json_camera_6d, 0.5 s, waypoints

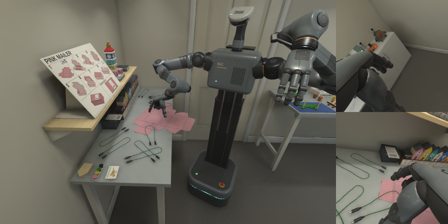R -65 5 1034, -14 94 30, -80 -28 53, 71, tips 17 -13 122, 29 105 124, 6 44 75, -13 40 67. L 378 -64 537, 0 86 51, 50 -44 75, 96, tips 17 13 122, 29 -106 123, 6 -107 125, -18 -107 121. Base. Camera 743, 0 -86 -51
{"right": {"position": [-0.065, 0.005, 1.034], "rotation": [-0.585, 0.169, -0.793, -0.799, -0.284, 0.529], "gripper": 0.071, "thumb": [0.017, -0.013, 0.122], "index": [0.029, 0.105, 0.124], "middle": [0.006, 0.044, 0.075], "ring": [-0.013, 0.040, 0.067]}, "left": {"position": [0.378, -0.064, 0.537], "rotation": [-0.867, -0.253, 0.430, 0.499, -0.441, 0.747], "gripper": 0.096, "thumb": [0.017, 0.013, 0.122], "index": [0.029, -0.106, 0.123], "middle": [0.006, -0.107, 0.125], "ring": [-0.018, -0.107, 0.121]}, "base": [0.000, 0.000, 0.000]}

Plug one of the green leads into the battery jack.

{"right": {"position": [-0.066, 0.006, 1.033], "rotation": [-0.585, 0.168, -0.793, -0.799, -0.286, 0.529], "gripper": 0.071, "thumb": [0.017, -0.013, 0.122], "index": [0.029, 0.106, 0.124], "middle": [0.006, 0.044, 0.075], "ring": [-0.013, 0.040, 0.067]}, "left": {"position": [0.377, -0.063, 0.537], "rotation": [-0.867, -0.253, 0.430, 0.499, -0.442, 0.745], "gripper": 0.096, "thumb": [0.017, 0.013, 0.122], "index": [0.029, -0.106, 0.123], "middle": [0.006, -0.107, 0.125], "ring": [-0.018, -0.107, 0.121]}, "base": [0.143, -0.005, -0.073]}
